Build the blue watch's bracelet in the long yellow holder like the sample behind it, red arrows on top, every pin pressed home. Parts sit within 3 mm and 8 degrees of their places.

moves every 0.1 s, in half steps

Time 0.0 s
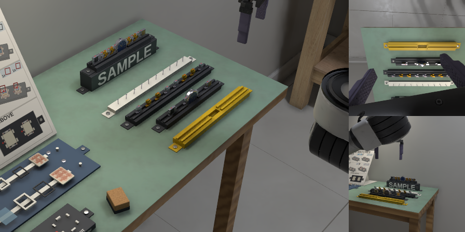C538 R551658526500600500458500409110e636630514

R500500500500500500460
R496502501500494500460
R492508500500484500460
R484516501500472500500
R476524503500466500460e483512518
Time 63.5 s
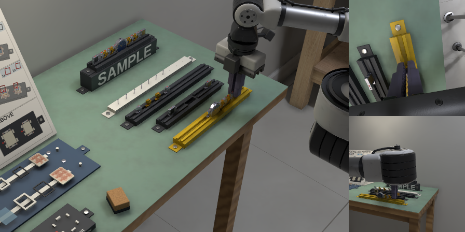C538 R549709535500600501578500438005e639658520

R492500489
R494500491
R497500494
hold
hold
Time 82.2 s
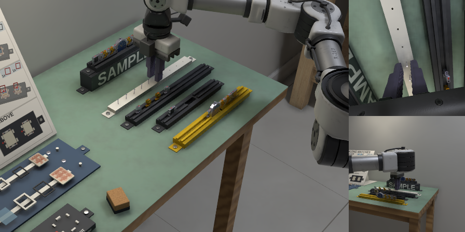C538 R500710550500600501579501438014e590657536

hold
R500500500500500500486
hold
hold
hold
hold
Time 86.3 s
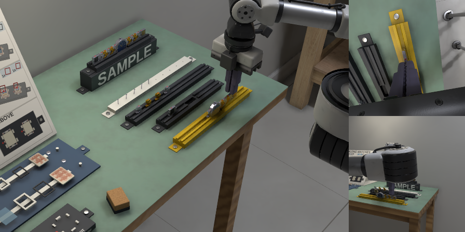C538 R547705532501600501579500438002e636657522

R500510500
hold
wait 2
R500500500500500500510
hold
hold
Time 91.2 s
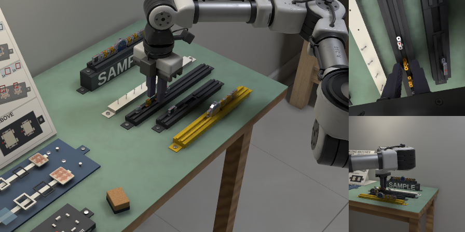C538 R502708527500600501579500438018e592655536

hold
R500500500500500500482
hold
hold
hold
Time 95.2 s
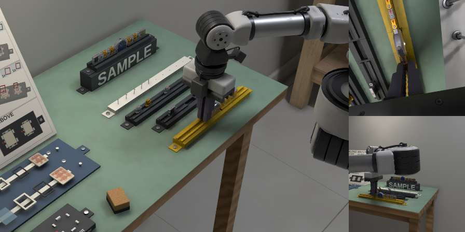C538 R530709510501600501579500438011e618655531

hold
hold
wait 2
R500482500
R498466502
R488466511
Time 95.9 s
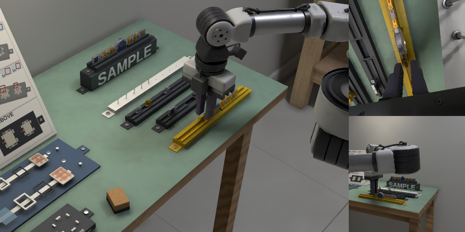C538 R530706511501600501579500438014e618654530

R474480523
R454492544
R439498561e446494515
R429500573e440496516
R424500578e434498515
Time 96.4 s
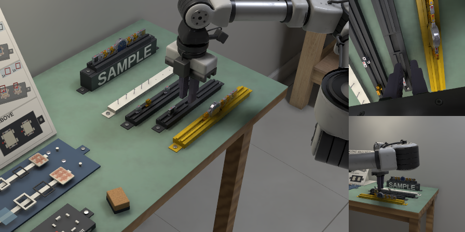C538 R518703522501600500579499438014e608652533

R422500578e425498513
R421502577e429500510
R427504573502500502500e432506507
R435508564e436506504
R452516546
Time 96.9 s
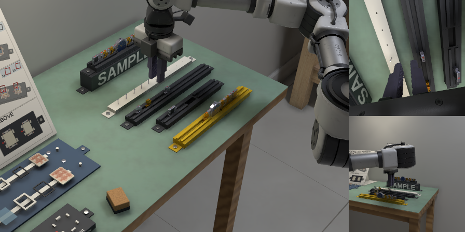C538 R500703540500600500579500438014e590653536

R471522530
R487518515
hold
hold
hold
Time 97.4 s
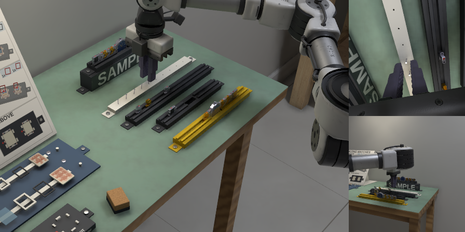C538 R496706544500600501579500438014e586655536

hold
R502508500
R502516500
R500520500
R500516500
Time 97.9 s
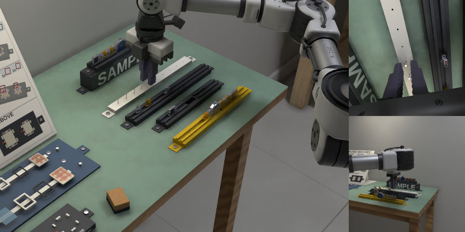C538 R496709544500600501579501438014e587656536

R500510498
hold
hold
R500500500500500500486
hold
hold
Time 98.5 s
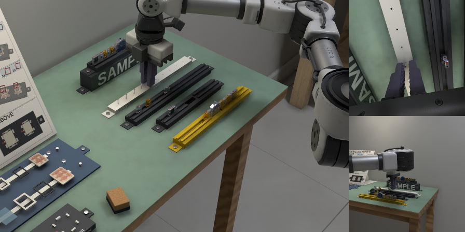C538 R496710544500600501579501438003e587657536

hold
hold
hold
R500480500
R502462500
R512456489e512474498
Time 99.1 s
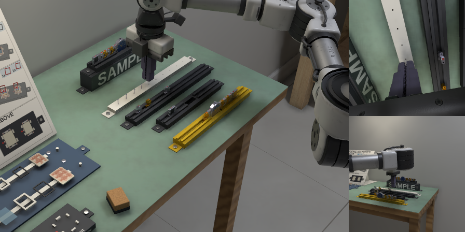C538 R496705544500600501579501438002e587655536

R526466477e524476497
R547472458e548482497
R564476443e560486494
R576484432e574490492
R582494427e579496489
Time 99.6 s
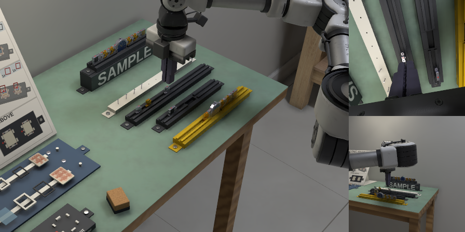C538 R510700531500600502579501438002e599651535

R583500427e575500485
R582502427e574502483
R576502432e564502481
R568502440e555502481
R549504458e542502486
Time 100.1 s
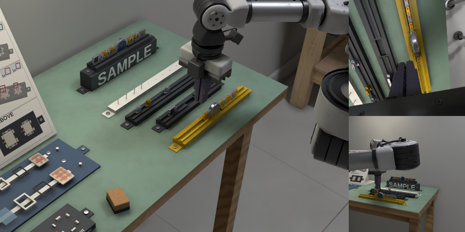C538 R529700515500600502579501438002e617651531

R530506474
R514508487
R505510495
hold
hold
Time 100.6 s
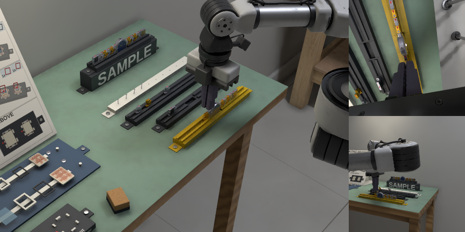C538 R532702512500600501579500438002e620652529

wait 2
R500502502
R500504502
R500506500
R500506500
R500506500
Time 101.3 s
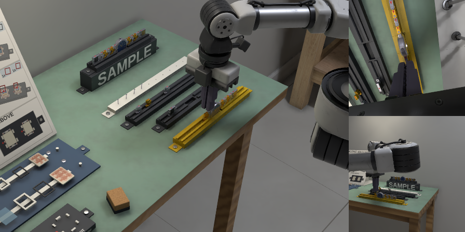C538 R532703513500600501579500438002e620652530

R500504500
hold
hold
R500506500
R500510500
R500512500
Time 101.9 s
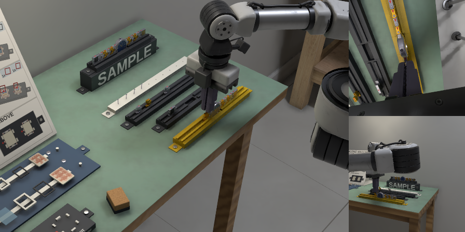C538 R532704513501600501579500438002e620653530

R500512500
hold
hold
hold
R500502500500500500510
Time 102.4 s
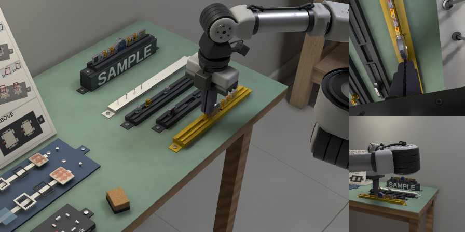C538 R532706513500600501579500438002e621654530

hold
hold
hold
R498498500
R496486501
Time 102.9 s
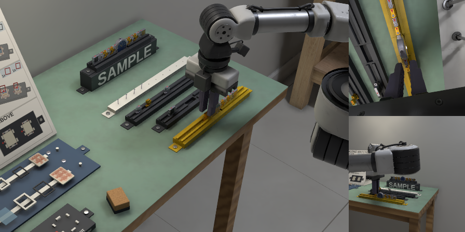C538 R532706513501600501579500438012e620654530

R494476503
R491480508
R490494510
R493506505
R496512503
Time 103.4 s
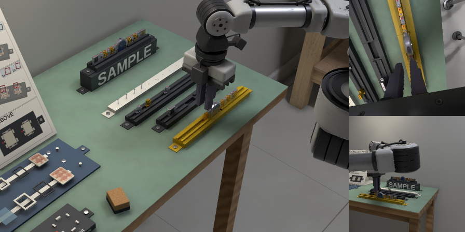C538 R530703514501600501579500438012e619653530

R500516500
R500518500
R500522500e502504500
R500524500
R500518500
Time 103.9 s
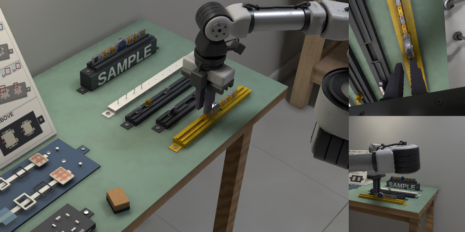C538 R530706514501600501579500438012e618654530

hold
hold
R500496500
R498480500500500500506
R489474508
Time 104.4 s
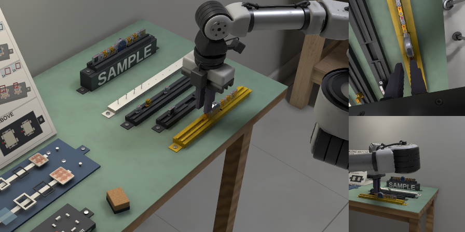C538 R530704514501600501579500438012e618653530

R479478518
R462490534
R446496547e452494514
R435500555e444494515
R433500556e440496514
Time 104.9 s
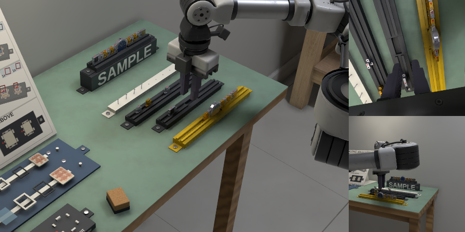C538 R519701523501600501579500438018e609652533

R437500553e441498512
R444502548e447498508
R460508534
R476516521
R490516510
